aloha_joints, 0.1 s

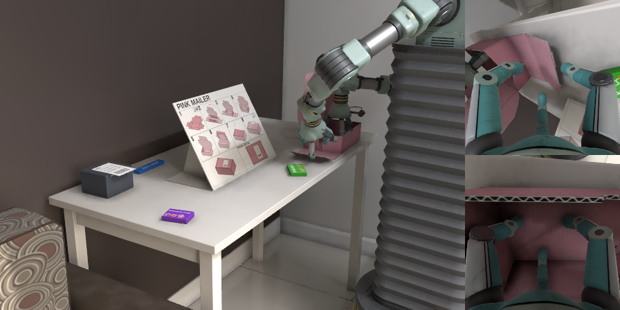R joints 29 10 -44 80 67 -117 11, 459 -89 777, 0 1 -100, 36 93 1, 72, tips 0 -44 146, 39 22 146, -38 22 146. L joints 39 59 -83 102 86 -28 -28, 404 208 825, 26 -59 -76, -30 70 -65, 68, tips 0 42 146, 37 -21 146, -37 -21 146. Torso joints 493. Base. Camera -510 1855 1373, 59 -75 -30, -79 -62 0
[0.688, 1.031, -1.452, 1.786, 1.506, -0.484, -0.488, 0.48, 0.000, 0.042, 0.146, 0.037, -0.021, 0.146, -0.037, -0.021, 0.146, 0.511, 0.179, -0.761, 1.404, 1.162, -2.046, 0.188, 0.51, 0.000, -0.044, 0.146, 0.039, 0.022, 0.146, -0.038, 0.022, 0.146, 0.493, 0.000, 0.000, 0.000]

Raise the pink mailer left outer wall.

[0.664, 0.971, -1.455, 1.727, 1.497, -0.454, -0.524, 0.49, 0.000, 0.042, 0.146, 0.037, -0.022, 0.146, -0.037, -0.022, 0.146, 0.503, 0.171, -0.774, 1.362, 1.118, -1.991, 0.163, 0.56, 0.000, -0.043, 0.147, 0.034, 0.030, 0.147, -0.046, 0.029, 0.147, 0.492, 0.000, 0.000, 0.000]
